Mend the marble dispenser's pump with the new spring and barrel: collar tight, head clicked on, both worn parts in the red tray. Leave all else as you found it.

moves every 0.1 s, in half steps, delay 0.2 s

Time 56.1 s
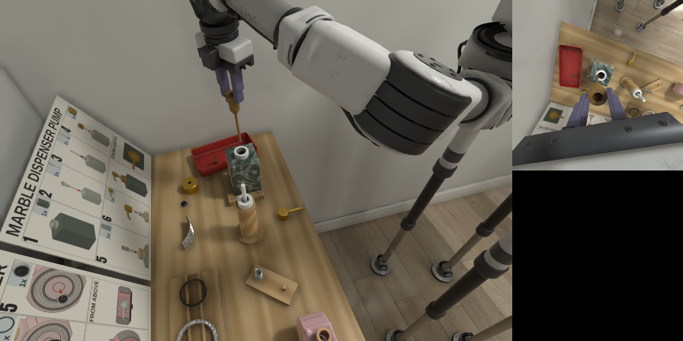C548 R479587383504600504568500427032e533549312

R474584579514526483500
R474584579512526484500
R474582576511526483500
R478572564508522486500
R483560548506516489500
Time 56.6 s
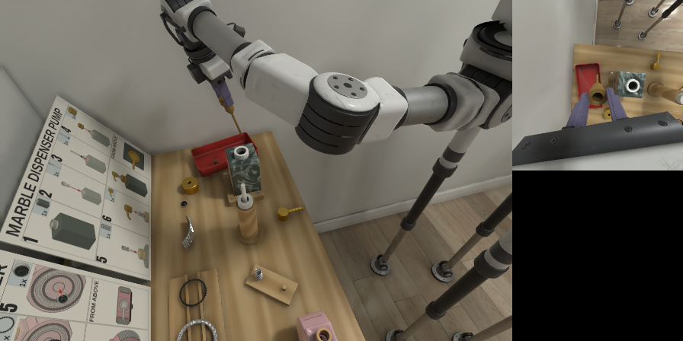C548 R472605403522597512550500413032e518564328

R492536527504508495500
R497516510
hold
R500500500500500500500
hold
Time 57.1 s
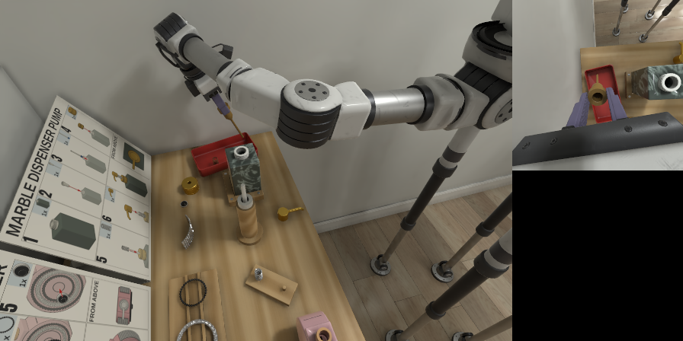C548 R468617413531594514539500408032e513573340

hold
R500512500500498500506
R499528502500494500500
R499548502
R500560500
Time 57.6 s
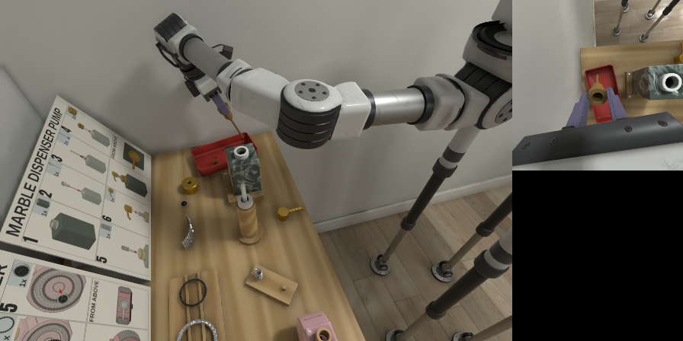C548 R468618413531594514539500408032e512573340

R501550498
R498530499
R491514495499500502500
R480512490498500503500
R468518485495500509500
